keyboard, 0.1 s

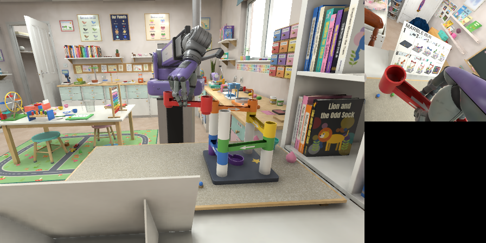R 9 126 609, 0 100 0, -60 0 -80, 20, tips 15 28 122, 23 62 123, 6 63 122, -8 28 64, -17 31 56. Base. Camera 415, -1 30 95, 100 2 0

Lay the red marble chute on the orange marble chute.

> d10 r6 w2 e4 x15
